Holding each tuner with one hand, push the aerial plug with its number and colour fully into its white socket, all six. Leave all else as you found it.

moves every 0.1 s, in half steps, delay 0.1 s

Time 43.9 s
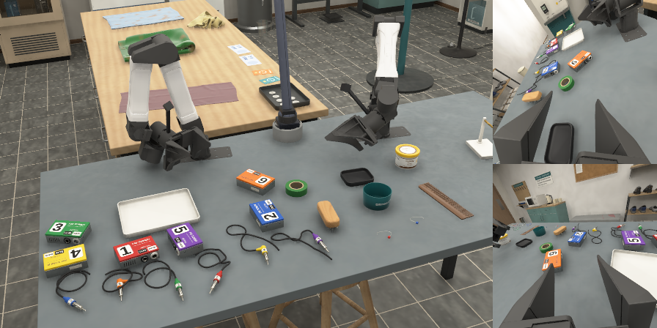C531 R461677568571520432431502428075 L551679587419540456488561578075

hold
R498498495498498504500 L502500496497500497500
R497496486494494508500 L505502493492502492500
R496492474488490517500 L507502490485504485500
R497486462482484523500 L511504485477506477500
R497480455478482525500 L513504484472508473500
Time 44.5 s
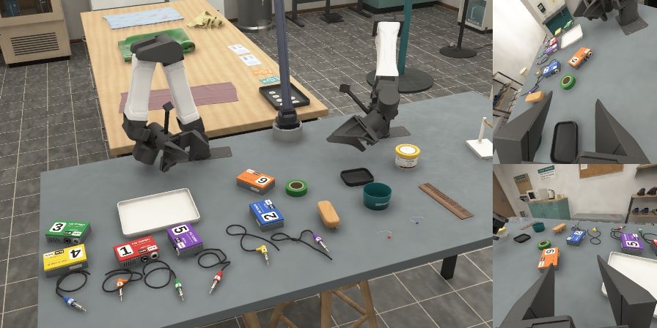C531 R461677565573523435435494424075 L552680586421542455494567574075

R498478454477480527500 L514504482472510473500
R501480452479478528500 L516504483473510471500
R502480451478478525500 L518504484473510471500
R503480447481480524500 L522502485473512471500
R503478447479480524500 L523504486474514469500
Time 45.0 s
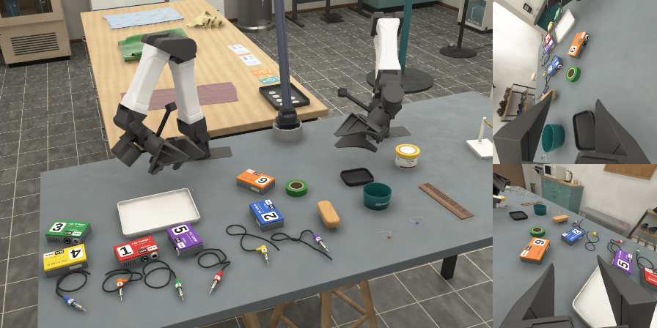C531 R460675554577533446455468417075 L556681582428549451517581556075

R499478445478480525500 L523504486474514469500
R499480447478480525500 L524504489476514470500
R497488446480480526500 L527504488477514468500
R496498448480480526500 L528504486478514469500
R496506448481480529500 L527502488478516469500
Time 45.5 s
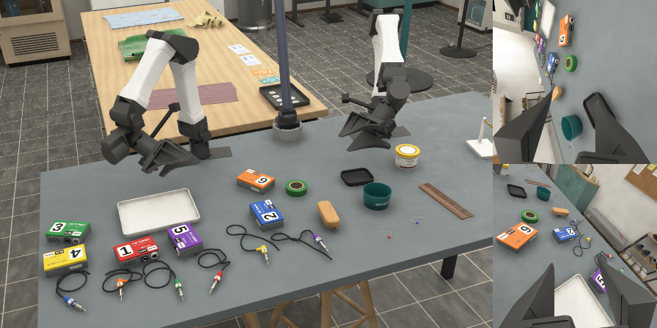C531 R460672542578542453481446418075 L562682580436557448545582535075

R498510449481480529500 L529502488478518469500
R499510447481480529500 L530500491481518468500
R499512447481480529500 L532500492481518468500
R497514446481480529500 L533498494481520468500
R497512446481480529500 L535498495483520469500
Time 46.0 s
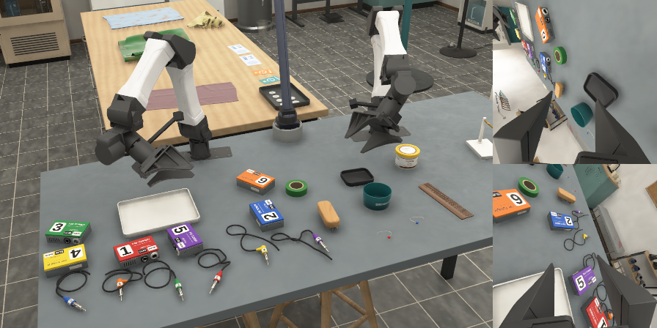C531 R459674530574554460510432427075 L569683578444564447569571512075

R495512446481480529500 L537496496483520469500
R494512443478480530500 L538496497484522467500
R493514440478480530500 L538496499486524468500
R496512439478480530500 L538492499487524468500
R494512439478480530500 L538490497487524468500
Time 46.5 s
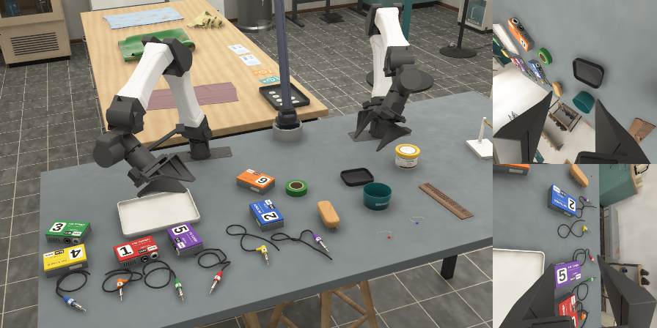C531 R459677519567565464538428442075 L578682577452571448586550489075

R493512440478480530500 L539488495487524468500
R491512440478482532500 L541490496487526468500
R493512440478482532500 L540490498489526469500
R492510442477480529500 L539490499491526470500
R494512443479480528500 L539486499491528470500
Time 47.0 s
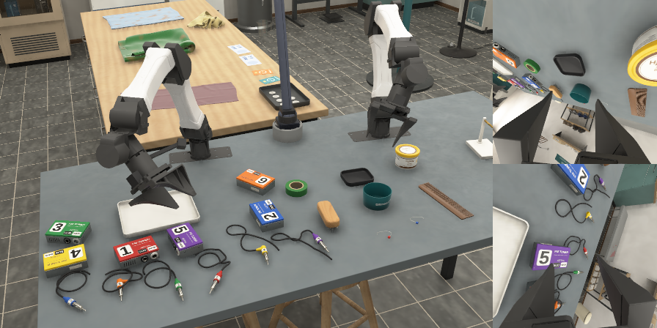C531 R457679507556575464565434463075 L587679577460577450591525466075

R494512443479480528500 L539484499491528470500
R494512443478480530500 L539482499493528471500
R494512443478482530500 L534484502493526475500
R496514439478482530500 L526488500495520481500
R497518440481482529500 L515492500498512488500
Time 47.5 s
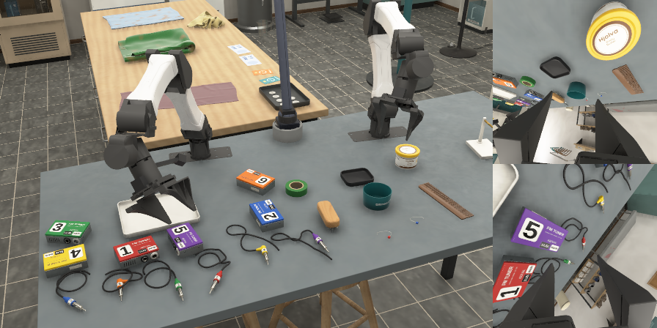C531 R456682495545580460583446484075 L595676577467582453584503446075

R497520440481480529500
R498520445481480529500 L504498500499502497500
R495518446480478531500
R494520447480478531500
R495520446481480529500
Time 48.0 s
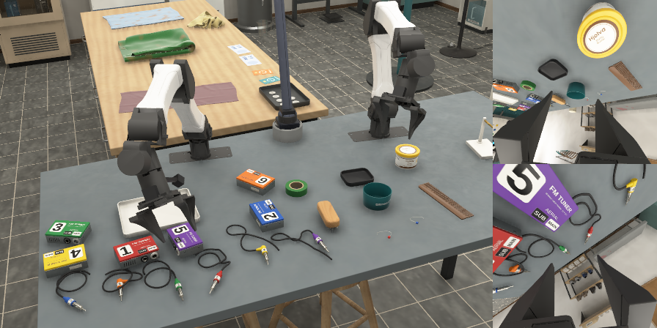C531 R455686481531583453595470509075 L597675577469583454581498441075

R497522446481480529500
R495520446481480529500
R496518455483482525500
R497512462485486520500
R498508475492492514500
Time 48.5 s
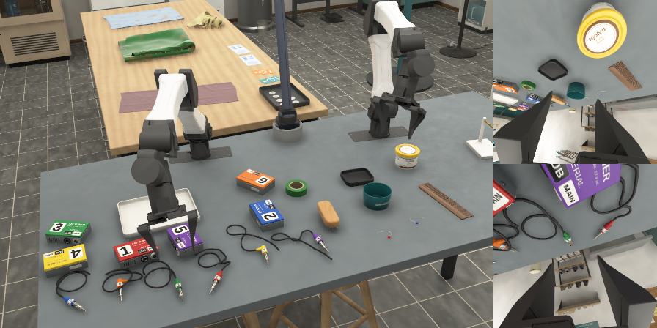C531 R454691470520581445596494527075 L597675577469583454581498441075

R499506487497496507500
hold
hold
hold
R518500508500500500500
R539498521502502501500
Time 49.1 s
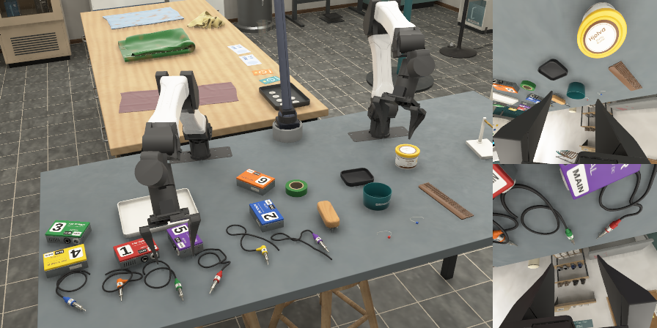C531 R453691467518580443596499529075 L597675577469583454581498441075

R566504539506504502500
R585508550505506504500
R597510557507506505500
R599506558507506503500
R596500556507506503500
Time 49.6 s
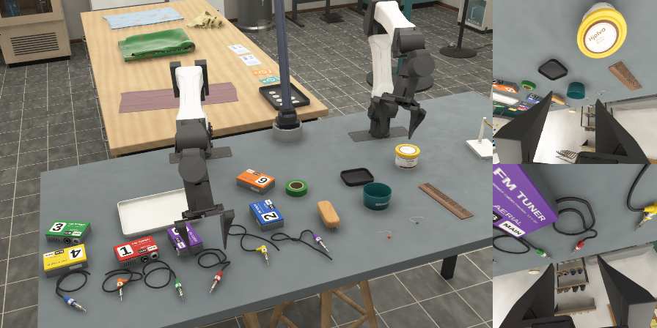C531 R472694478514584447597500526075 L597675577469583454581498441075

R591494556505508504500
R589494556505508504500
R587500557507506505500
R574504547507504503500
R552502535506504502500
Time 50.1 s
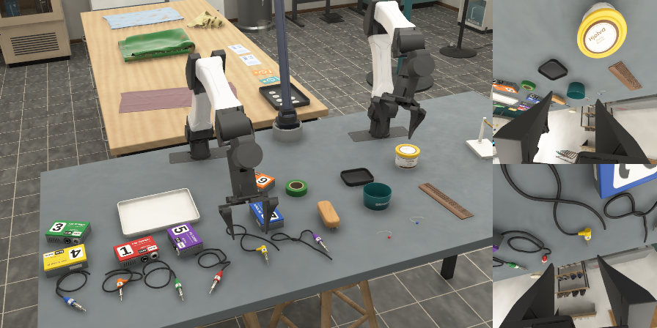C531 R494694491509587451598502521075 L597675577469583454581498441075

R531500520
hold
hold
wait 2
R497508497499502502460
R496520494501502503460
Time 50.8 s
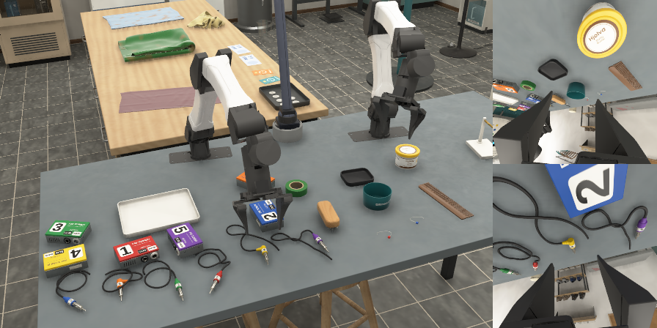C531 R500695494508588452598502521075 L597675577469583454581498441075

R496532489501504503460
R500542489501502503480
R497546486
R499546487501502503500
R499540487
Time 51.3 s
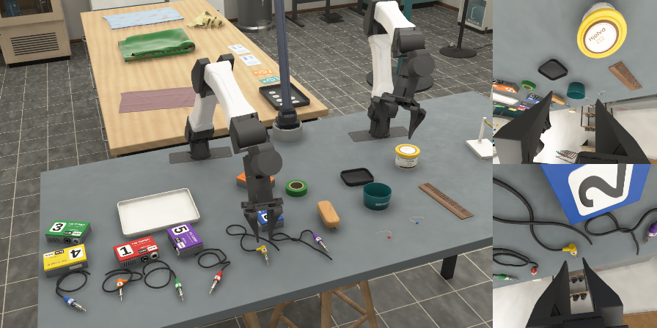C531 R500701492507588452598503519027 L597675577469583454581498441075

R497534488500502500500
R500522489
R499514491
R498510495
hold
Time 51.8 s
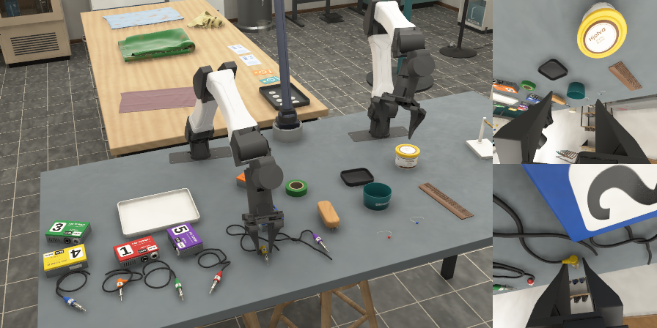C531 R500707490506587452598503518027 L597675577469583454581498441075

hold
R500510496500500500473 L503498503500494500500
L505498509500488500500
L507496514500478500500
R499508497 L510496517500470500500
R502498496 L512496518501466498500
R502484496 L512496518503466499500
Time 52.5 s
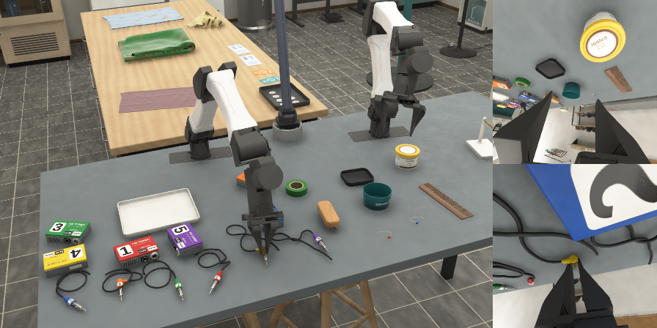C531 R500707489506587452598504518012 L598674579475583451588498452075

R500456496 L510494517502466501500
R500430500500500500500 L511492520502468501500
R496408498496500498500 L507494518500474500500
R494396498492502499500 L504498515503480499500
R503388499485500496500
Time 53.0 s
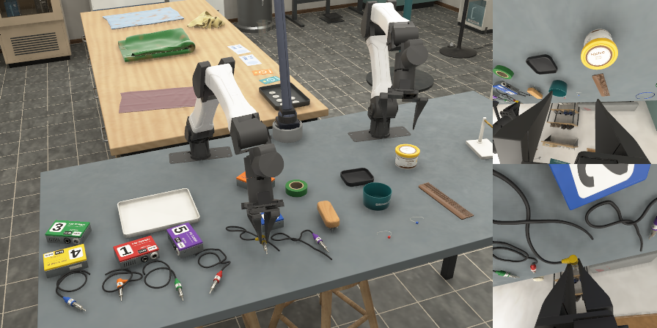C531 R499696489505588452598504518012 L601673583489584446597499478075

R503388503482502497500
R508402527486504498500
R518422554494506499500
R529442580499508502500
R533456595503508503500
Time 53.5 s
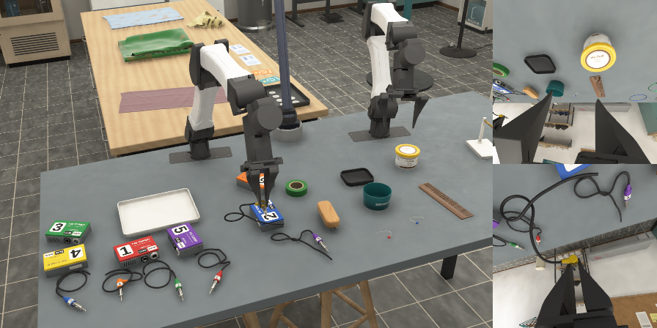C531 R501674494505583444599504516012 L601673584491584447598499482075

R537472607506510502500
R536480609506512502500
R534490608503512503500
R531494607503512503500
R531498607506512502500
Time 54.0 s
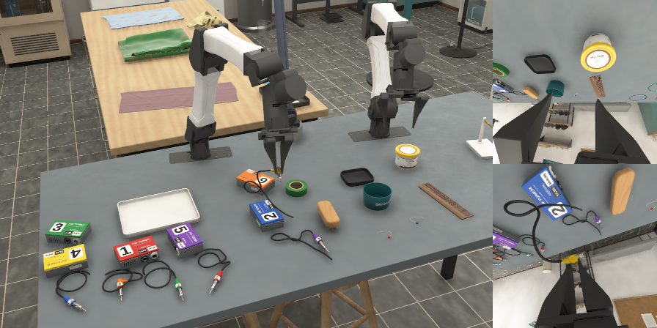C531 R511667518500584446600505508012 L601673584491584447598499482075

R532498603504512502500
R534502604503512503500
R535504606503512503500
R538514605504510502500
R538524605504510502500
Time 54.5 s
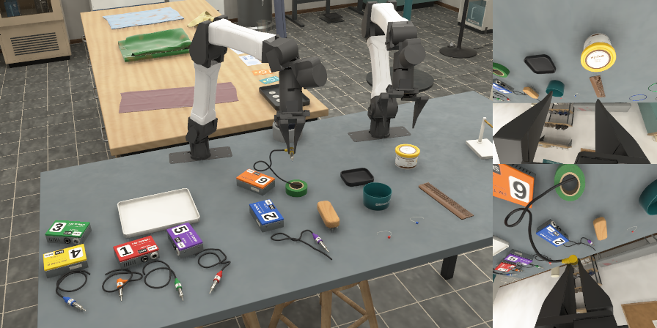C531 R520668544494586449600507499012 L601673584491584447598499482075

R536536605506512502500
R534540599503512503500
R534544597503512503500
R536546594503512503500
R537550592506510502500
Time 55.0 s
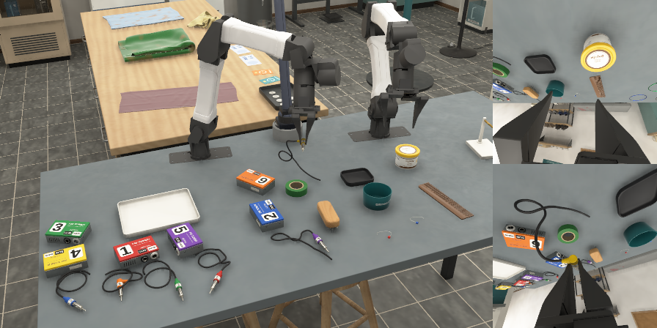C531 R529676568489587453599508491012 L601673584491584447598499482075

R533556586504510500500
R524562567504508500500
R517568538
R506570502502502501500
R496568474502502501500
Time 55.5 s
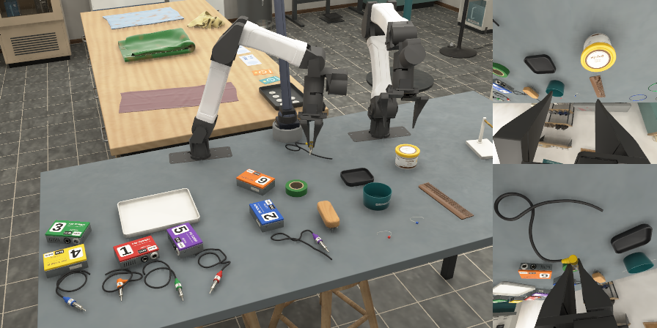C531 R536689586486589456598508484012 L601673584491584447598499482075

R492562468
R496554474
R499540487
R500526496
R500514500
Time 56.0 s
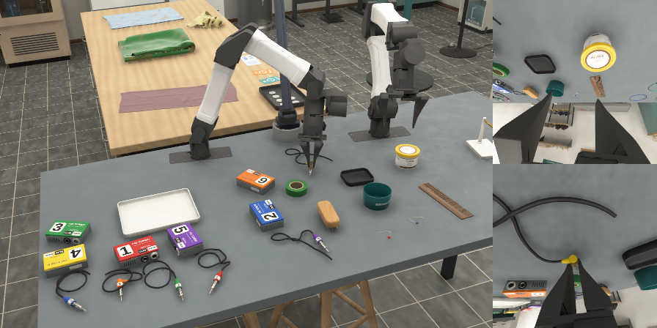C531 R536703580485589457598508483012 L601673584491584447598499482075

hold
hold
R498504499501500503540
R498500499501500503540
R499482502500500500540
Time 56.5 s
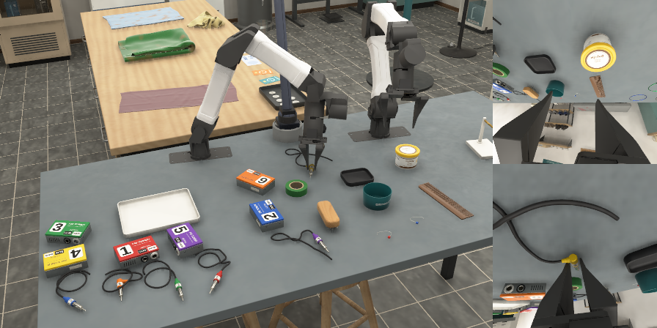C531 R536704580485589457598508483029 L601673584491584447598499482075

R497464501499502497535 L497500501
R476456485498506499500 L482506501
R452456471497510501500 L462512501
R431462453496514500500 L435524500
R417468445496518500500 L411532499503500499500
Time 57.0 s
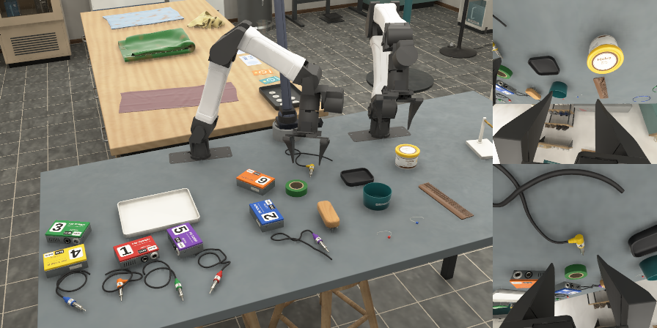C531 R530696576483589457597509479075 L596674584491584447598499482075

R409476444497518501500 L398536500504502500500
R407480447497518501500 L397536502
R405482446497520503500 L394534505503502499500
R405482446497522503500 L391534506
R401488442497522503500 L390536507503502499500
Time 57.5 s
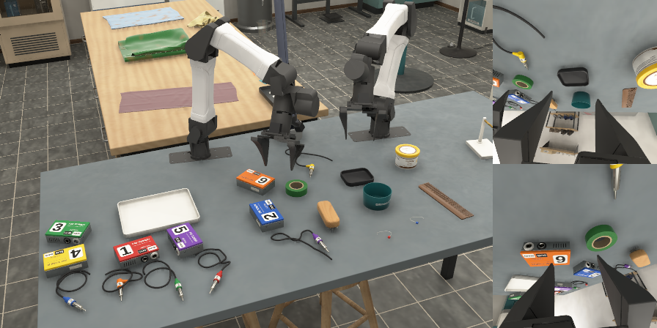C531 R509691563475587458592508462075 L571682584491586449598499480075

R397494441497520503500 L393536506
R395498440498520504500 L393534506503502499500
R395500440499520502500 L396532503
R396498438497522501500 L412526502502500501500
R399496435497522501500 L438520502502500501500
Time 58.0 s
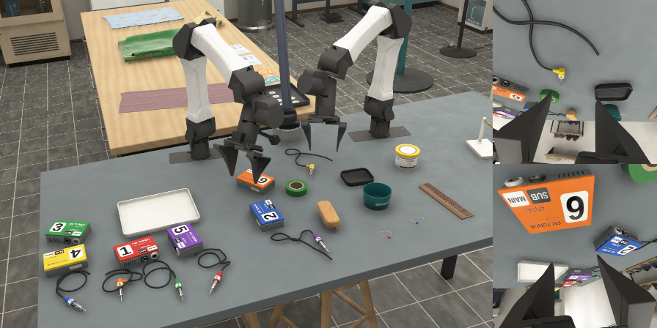C531 R484690547466586462584509446075 L545691585491587451598499479075

R402492434499520502500 L466510503
R402490434499520502500
R402488430497520501500
R402488430497520501500
R403490432497520503500
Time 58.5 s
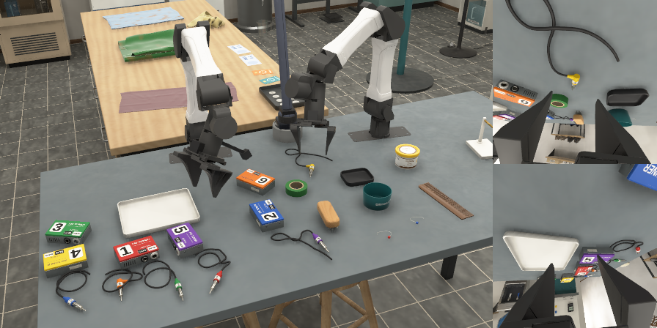C531 R460688531458585467572509431075 L540692586490587452598499479075

R404492435497520503500
R401496436498522504500
R399496435498522504500
R399496437498520504500
R399494437498520504500
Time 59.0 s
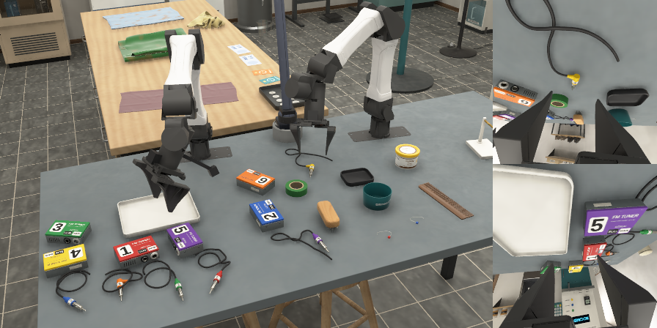C531 R437686516450583474558509419075 L540692586490587452598499478075

R403494437498520504500
R409496437498520504500
R412496441498520504500
R416496447498518504500
R430498459499516502500
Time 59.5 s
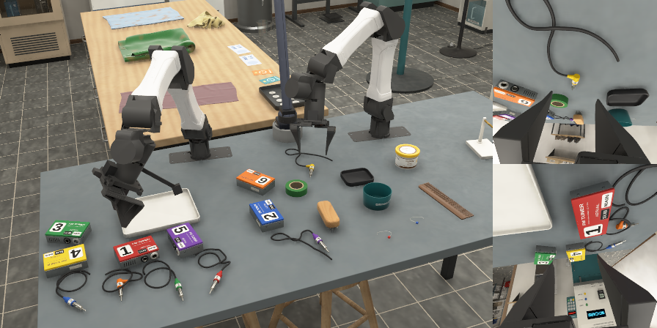C531 R414684500444581481543509410075 L540692586490587452598499478075

R449498472499512502500
R471500486
hold
hold
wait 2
R493518501
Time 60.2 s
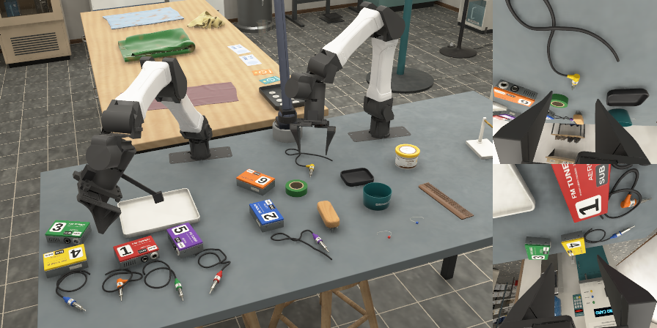C531 R406683495442580484537508407075 L540692586490587452598499478075

R487530499503500499500
R482544497
R477548492503498499500
R479542493
R484532497
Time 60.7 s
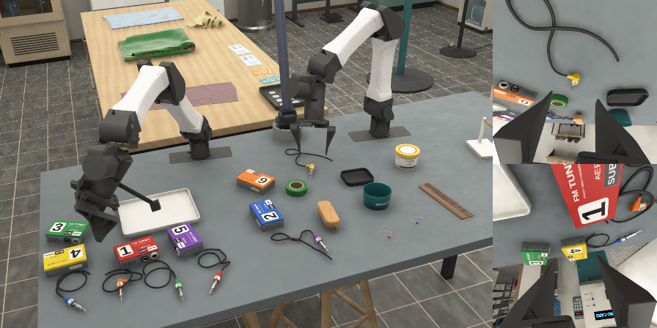C531 R403690494442580484537509408075 L540692586490587452598499478075

R491520501
hold
hold
hold
hold
R494514499 L499508497500500500460
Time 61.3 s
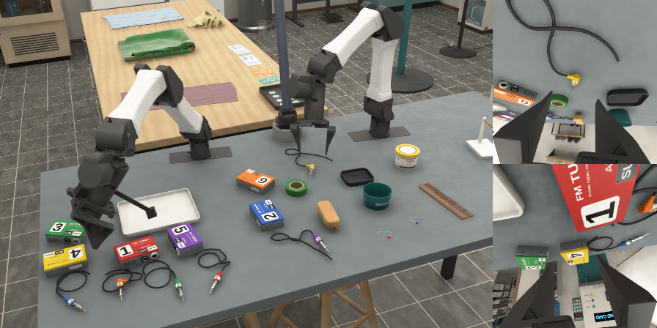C531 R401693494442580484538509408075 L540692586490587452598499478075

R487522499 L500516496501502498460
R477534497 L499526493501502498463
R469542496 L498534490500502500500
R465546491 L499538491
R467548490 L499540491500502500500
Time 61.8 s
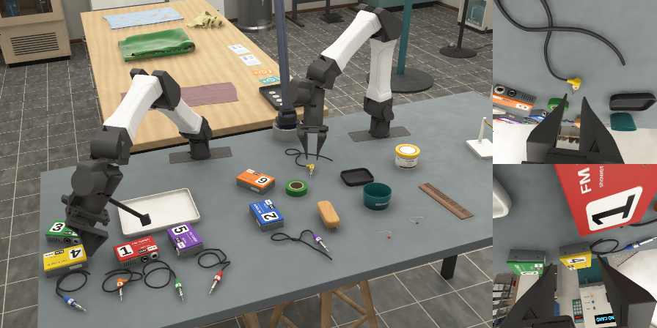C531 R396699493442580484538509408075 L539697584490587452597499477027

R473540491501500498500 L498534490
R479528493 L499530493
R487514494 L499522497
L501516498
L501510498
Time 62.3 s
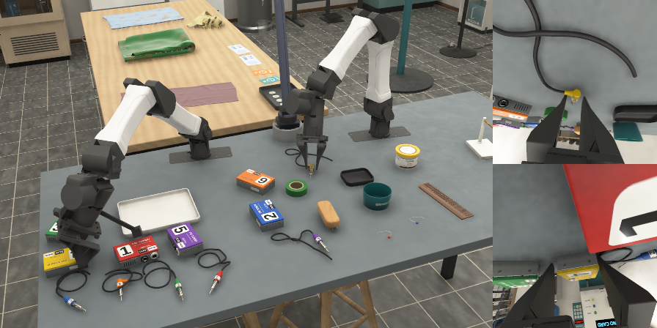C531 R391706492443581485538509408075 L539704583490587452597499477027

hold
hold
R497498497497500501460 L502504501501502498473
R494492493497500503460
R495492496497500501460
R494492499499500502490 L502502501
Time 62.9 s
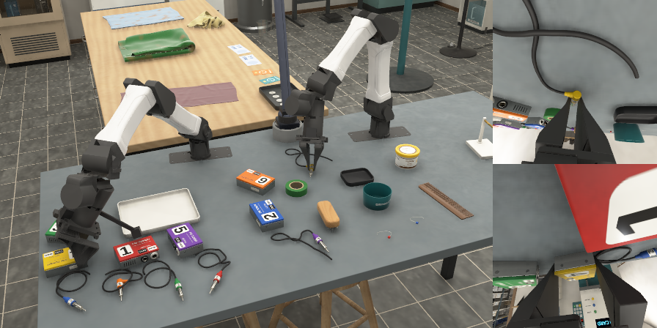C531 R391705491442580484538509408060 L539704583489587452597499476012

R496482498499500502490 L500490500502500501500
R496470498497500501490 L499474497
R501446498497498501500 L496444498499500502500
R509426499497492503500 L495420496
R517426507494482504500 L497412497497504501500
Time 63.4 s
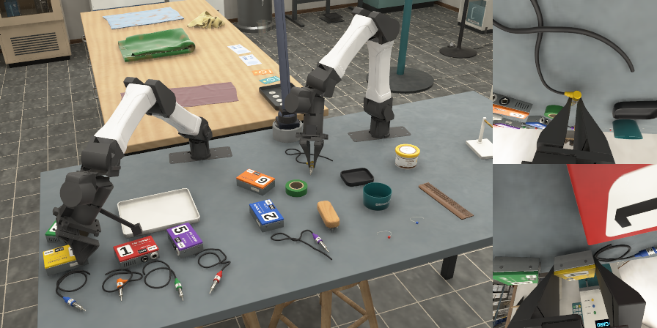C531 R392703492444581485539510408060 L539700583490587453597499476011

R529442513491470505500 L500418500498510499500
R542462518494462504500 L508432501501520498500
R549474523497458503500 L508444501502530496500
R551480524498460504500 L511460500500536496500
R550476526497460503500 L512472498500536496500
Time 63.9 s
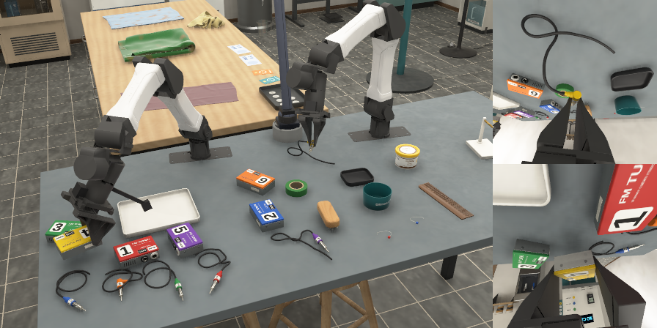C531 R400694497448580470560509421060 L539683583485588454594497465011

R548474520494460504500 L512480498500536496500
R546470520494460504500 L510484498500536496500
R547474518494460504500 L509486499498536495500
R549480519494460504500 L509488499498536495500
R548486520495460502500 L509488499497534497500
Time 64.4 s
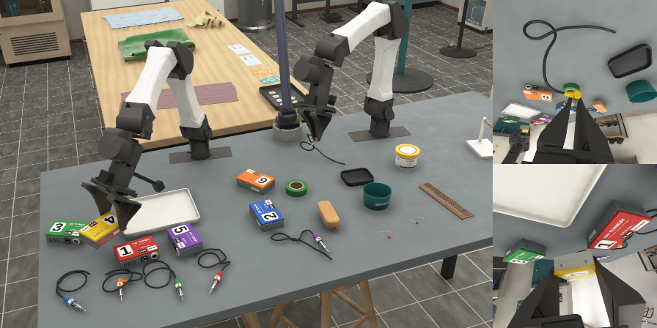C531 R413692504461580455583510446060 L542679582476589460578493438011

R548488520493460501500 L511488500497534497500
R549486523492460503500 L513490501498534495500
R550482526492460503500 L513492501500532496500
R548480525492460503500 L511492500500532496500
R547480522491460501500 L509488499498532495500
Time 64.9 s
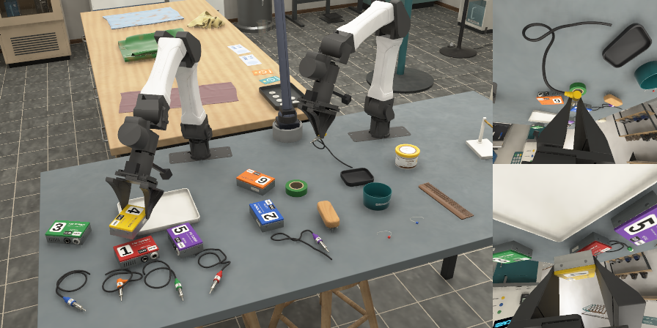C531 R425692512478580444597510476060 L545677582469589467557489418011

R548482520491460501500 L509486499495530496500
R550482521491460501500 L509486499496530498500
R551484522491460501500 L509486499496530498500
R554484525491460501500 L509488499497528497500
R555486528493458501500 L508490501497528497500
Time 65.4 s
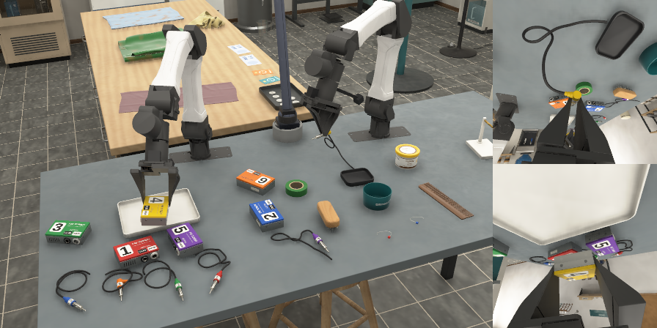C531 R437690519498578438599509509060 L547675583465590474533486407011

R553486529493458501500 L508490501496528498500
R551486528492460499500 L509490499496528498500
R551484528492460499500 L507490499494526498500
R553484529492460499500 L509492499496526498500
R553486529492458499500 L508490501496524498500
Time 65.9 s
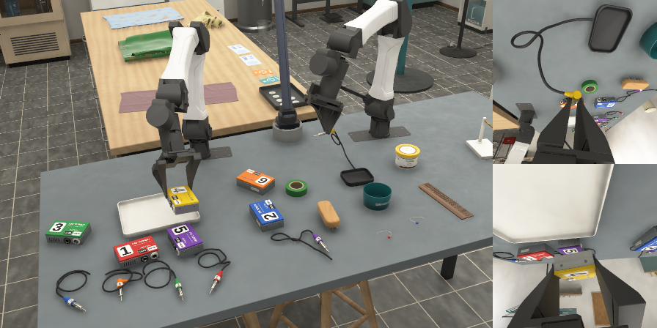C531 R450690528520577439590509542060 L549674583463591480511483402011

R553486529492458499500 L509490499496524498500
R554486527493458497500 L506490501496524498500
R554486527491460496500 L507492499496524500500
R555488530491460496500 L507492499496522500500
R558486533493458497500 L507492499496520500500
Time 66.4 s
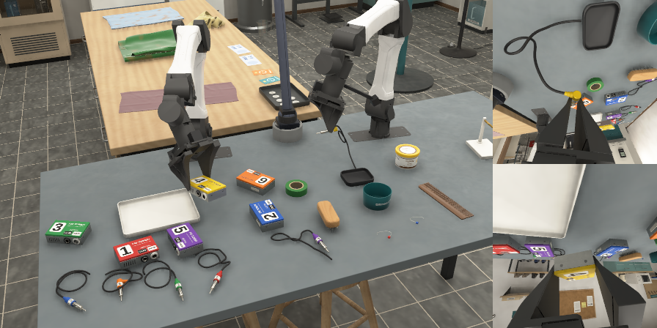C531 R463688537541575448572509569060 L551672583461591486490481402011

R559484534493458495500 L506494501496520498500
R557484535493458495500 L504492500496520498500
R554486536492460494500 L504492500496520500500
R555486534492460494500 L504492500496520500500
R558486531492458494500 L504492500496518500500
